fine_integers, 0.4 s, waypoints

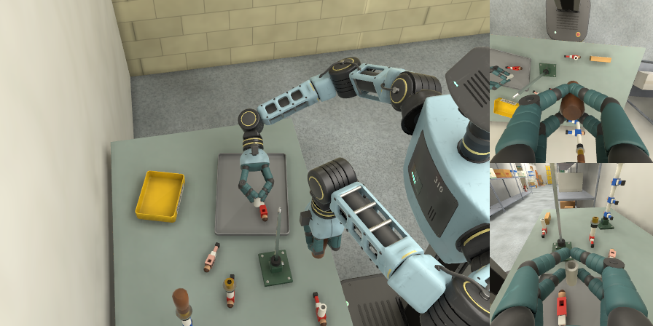R 452 -231 136, 8 93 -35, 100 -9 0, 0, tips 18 -8 128, 19 6 127, -19 15 131, -19 -15 131. L 379 72 395, 0 0 -100, -7 100 0, 0, tips 21 3 127, 19 -8 130, -19 -5 128, -19 6 129. Base. Camera 615 596 1403, -9 -60 -80, -99 17 -1
45229,-23069,13561,-15409,-14150,-10712,0,1823,-817,12803,1857,599,12733,-1857,1531,13067,-1857,-1479,13053,37866,7203,39541,-1102,31371,-72,0,2118,270,12700,1857,-838,12973,-1857,-465,12846,-1857,591,12925,0,0,0

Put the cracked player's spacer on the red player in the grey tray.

42884,-24818,9018,-14692,-14476,-10294,0,1820,-793,12793,1857,462,12699,-1857,331,12598,-1857,-302,12598,37865,7201,39558,-1101,31367,-60,0,1810,-1892,11235,1857,3050,9685,-1857,3057,9770,-1857,-3075,9759,0,8,-1
